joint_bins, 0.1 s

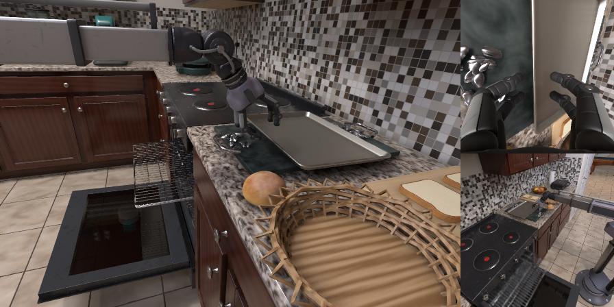R joints 49 140 142 3 -54 -4, 654 -675 420, 41 -41 -81, 57 -58 58, 43, tips 18 -30 147, 18 29 147, -18 30 146, -18 -30 146. Torso joints 853. Camera 11 -863 658, 82 37 -44, 43 -90 5

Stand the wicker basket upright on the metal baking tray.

131 118 118 129 140 127 91 128 128 128 128 128 128 128 128 128 128 128 128 127
